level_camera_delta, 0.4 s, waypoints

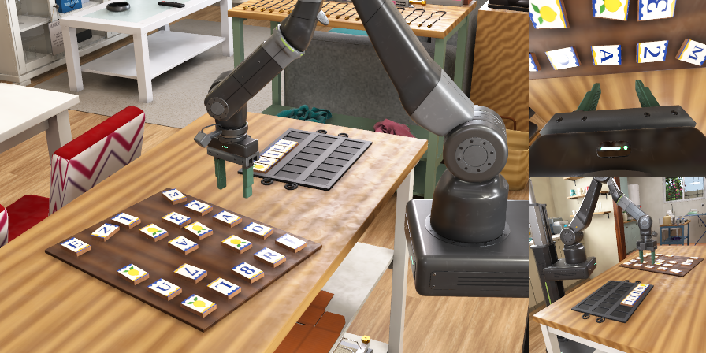R -85 768 1551, 0 100 1, -79 0 62, 64. Camera 834, -1 43 90, 100 2 0

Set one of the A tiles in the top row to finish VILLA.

R483523450500505500500
